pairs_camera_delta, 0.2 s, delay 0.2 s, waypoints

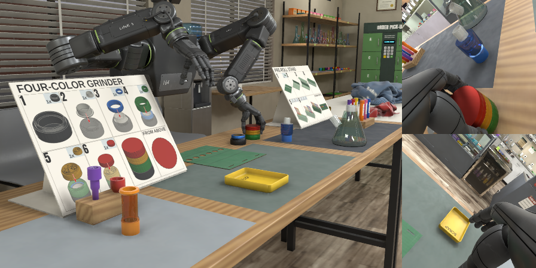R -13 -143 1168, 0 98 18, 83 10 -56, 81, tips 13 -10 103, 18 89 104, 3 89 105, -11 90 102, -24 88 86. L 199 -12 1647, 1 98 19, -99 3 -12, 52, tips 12 -9 105, 18 -73 105, 3 -73 106, -11 -67 102, -23 -67 92. Base. Camera 319, 0 -98 -18

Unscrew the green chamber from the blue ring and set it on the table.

R: position x=+0 y=+0 z=+0 rotation rx=-0.1 ry=+0.0 rz=+0.0 | L: position x=+0 y=-2 z=+0 rotation rx=+0.0 ry=-0.8 rz=+0.1 grip=+4 thumb thumb_x=+0 thumb_y=+2 thumb_z=+0 index index_x=+1 index_y=-1 index_z=+0 middle middle_x=+0 middle_y=-2 middle_z=+0 ring ring_x=+0 ring_y=-2 ring_z=+0 little little_x=+0 little_y=-2 little_z=+0 | base forward=+0 left=+0 turn_left=+0.0
